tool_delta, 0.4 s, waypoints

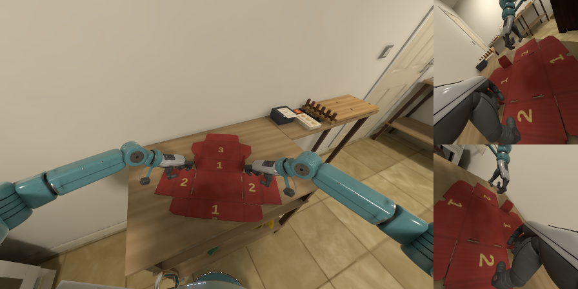R 162 526 339, -8 99 7, -78 -11 62, 26, tips 16 19 107, 16 75 107, 6 44 75. L -152 526 367, 9 99 6, -87 11 -48, 26, tips 17 -18 107, 16 -75 108, 6 -44 74. Base. Camera 582, 0 69 72, 100 0 0

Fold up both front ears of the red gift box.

R560442529500501493501t501499501i500500500m500500500 L561559529499502506499t500500500i500500500m500500500 B500500500
